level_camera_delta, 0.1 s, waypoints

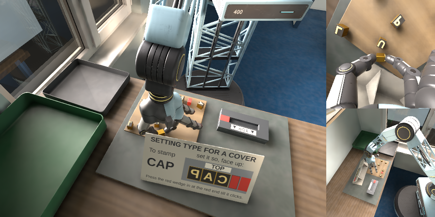R 0 521 294, 0 100 0, 94 0 34, 20, tips 0 -22 176, 30 122 159, 0 21 178, -30 120 161. Camera 568, 1 81 59, 100 -1 0

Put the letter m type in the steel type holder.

R500480500496509502485t500504499i500493505m500494498r500496503
